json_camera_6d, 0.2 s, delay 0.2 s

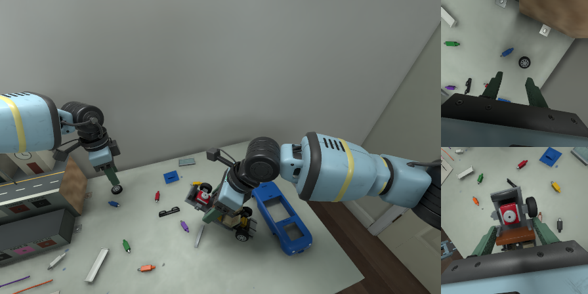R -21 153 521, -51 62 60, 24 -56 79, 75. L -334 88 617, 4 78 62, -48 -53 70, 49. Base. Head 0 42. Camera 574, 0 -74 -67
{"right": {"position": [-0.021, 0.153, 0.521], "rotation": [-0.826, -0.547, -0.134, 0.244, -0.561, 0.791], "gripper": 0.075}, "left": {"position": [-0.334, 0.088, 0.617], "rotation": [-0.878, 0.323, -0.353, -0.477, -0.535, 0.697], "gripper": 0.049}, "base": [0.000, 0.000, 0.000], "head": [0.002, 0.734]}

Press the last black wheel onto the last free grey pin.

{"right": {"position": [-0.019, 0.147, 0.531], "rotation": [-0.718, -0.631, 0.295, 0.444, -0.089, 0.892], "gripper": 0.065}, "left": {"position": [-0.359, 0.087, 0.630], "rotation": [-0.879, 0.320, -0.353, -0.477, -0.593, 0.649], "gripper": 0.049}, "base": [0.000, 0.000, 0.000], "head": [0.001, 0.734]}
